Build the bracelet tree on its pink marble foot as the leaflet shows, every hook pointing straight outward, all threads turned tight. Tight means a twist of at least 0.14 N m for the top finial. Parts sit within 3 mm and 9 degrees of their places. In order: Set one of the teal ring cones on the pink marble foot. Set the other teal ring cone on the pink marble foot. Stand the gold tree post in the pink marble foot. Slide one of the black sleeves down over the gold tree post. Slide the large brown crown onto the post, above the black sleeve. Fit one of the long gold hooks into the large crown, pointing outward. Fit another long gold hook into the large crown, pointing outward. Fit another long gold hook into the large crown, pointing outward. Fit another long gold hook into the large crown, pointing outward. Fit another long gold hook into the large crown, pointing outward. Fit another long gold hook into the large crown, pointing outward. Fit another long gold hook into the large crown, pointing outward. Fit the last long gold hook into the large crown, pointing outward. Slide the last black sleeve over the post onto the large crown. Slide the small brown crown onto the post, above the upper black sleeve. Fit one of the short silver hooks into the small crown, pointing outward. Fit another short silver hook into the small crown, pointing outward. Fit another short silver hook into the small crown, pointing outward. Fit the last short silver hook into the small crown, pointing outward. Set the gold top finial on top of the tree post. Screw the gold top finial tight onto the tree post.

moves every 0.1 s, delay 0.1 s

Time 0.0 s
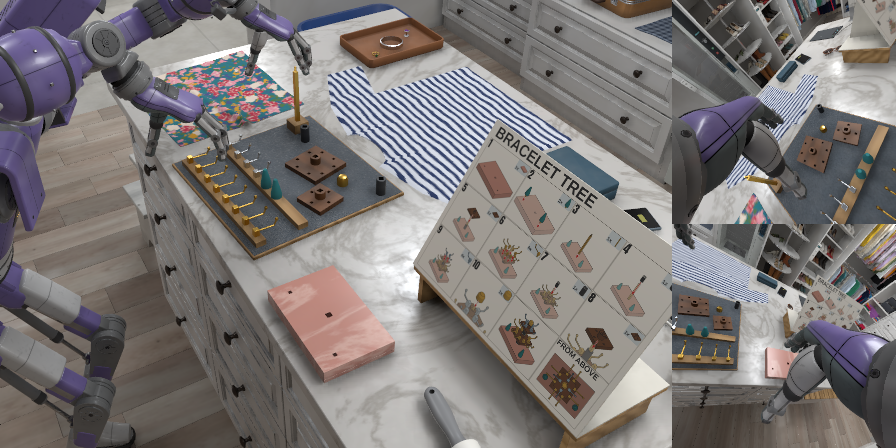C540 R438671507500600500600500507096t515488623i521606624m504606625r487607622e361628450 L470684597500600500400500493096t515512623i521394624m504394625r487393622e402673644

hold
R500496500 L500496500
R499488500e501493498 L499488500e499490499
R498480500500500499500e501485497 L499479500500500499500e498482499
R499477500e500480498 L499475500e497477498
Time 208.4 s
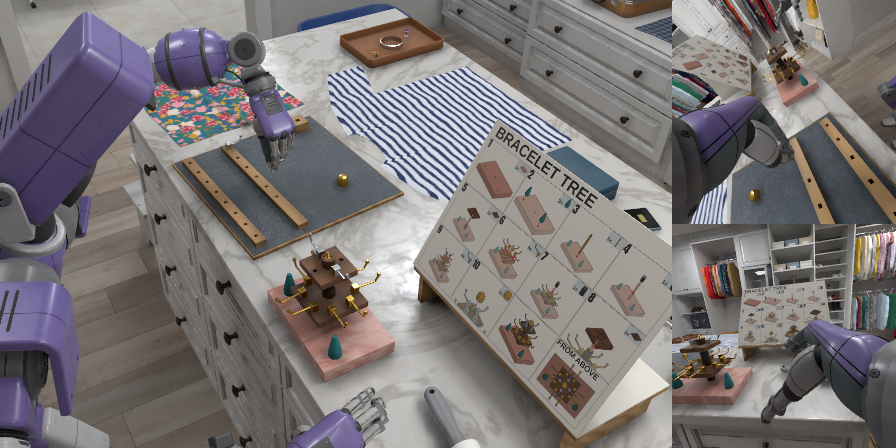C540 R498714405509564576588459524096t515488623i521606624m504606625r487607622e409711328 L470712553498600501446498584000t515464624i516442626m507456564r490458556e388675570

L524480449e526489498
L524482449500501500500
L524483448
L524485449500501500500
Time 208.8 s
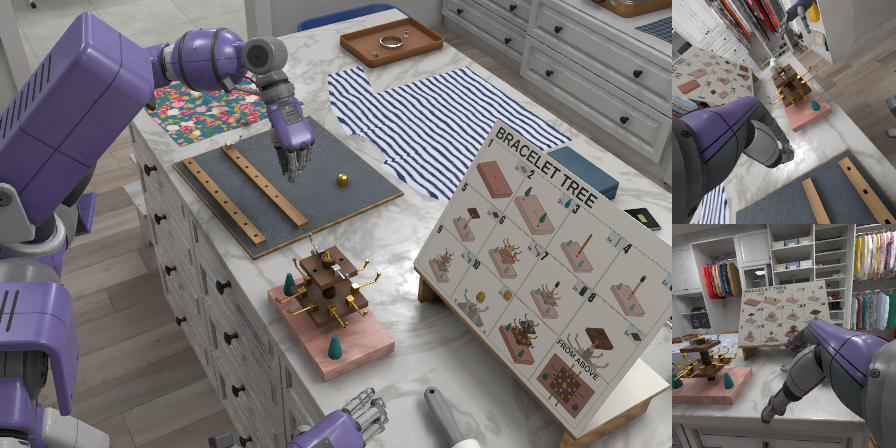C540 R498714405509564576588459524096t515488623i521606624m504606625r487607622e409711328 L480704530498600502446497584000t515464624i516442626m507456563r490457556e401670568

L524486449
L524487447500501500500e539487486
L524489448e537485481
L524492447e539487478
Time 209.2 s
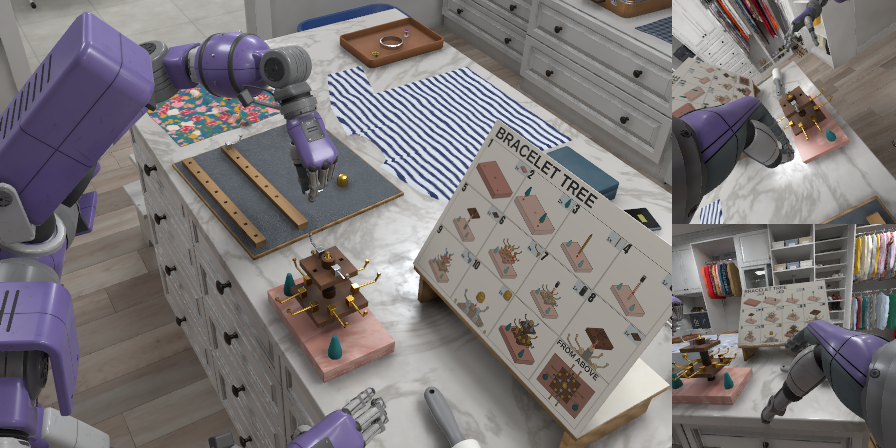C540 R498714405509564576588459524096t515488623i521606624m504606625r487607622e409711328 L491698507497600502447497585000t515464624i516442626m507456563r490457556e418665561

L524495447500501500500e538489475
L523501450
L520508456500500500500
L514514470
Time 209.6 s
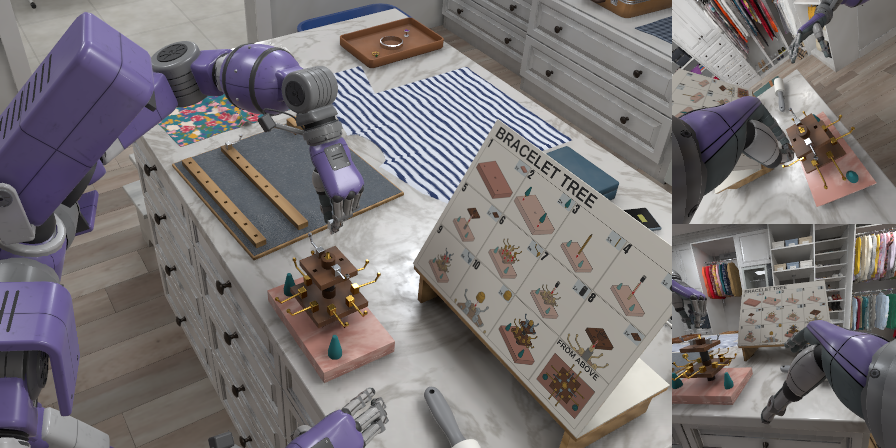C540 R498714405509564576588459524096t515488623i521606624m504606625r487607622e409711328 L500698486496600503448496585000t515464624i516442626m507456563r490457556e433662550

L507515487
L501511497
L499505501
hold
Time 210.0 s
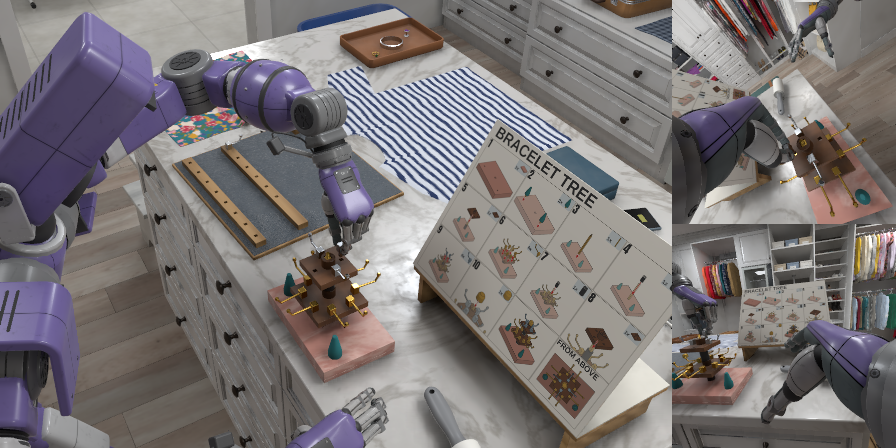C540 R498714405509564576588459524096t515488623i521606624m504606625r487607622e409711328 L502703482497600502448496585000t515464624i516442626m507456563r490457556e436664548

L500500500
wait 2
L500500500
L500501500t502489496m500499500
L501502500500499499500
L501503500
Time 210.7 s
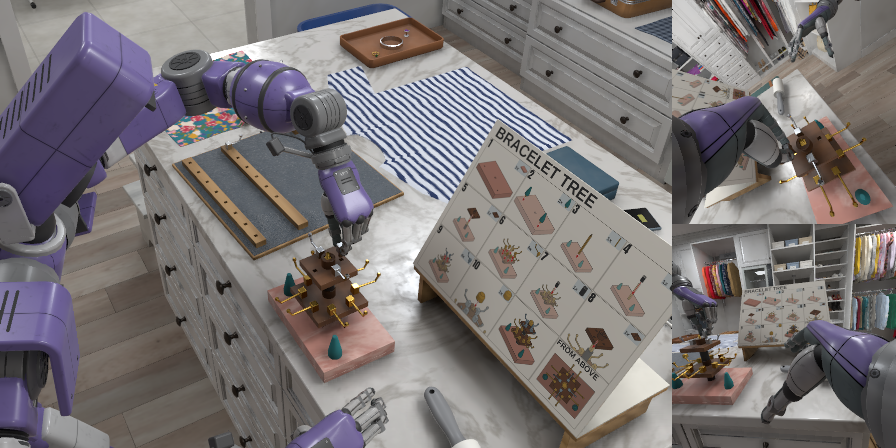C540 R498714405509564576588459524096t515488623i521606624m504606625r487607622e409711328 L502703482497600502448496585001t515464624i516442626m507455563r490457556e435664548

L501503500501499499500
L500503500
L500503499
L500503500
